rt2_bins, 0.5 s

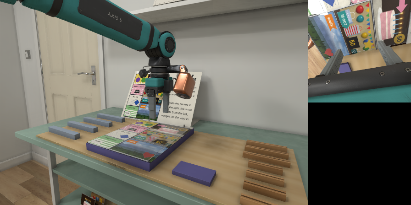R 601 -320 134, 0 0 -100, 96 -28 0, 82. Camera -8 -464 288, 95 26 -19, 26 -97 0

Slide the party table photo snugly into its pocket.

0 150 202 164 128 128 128 65
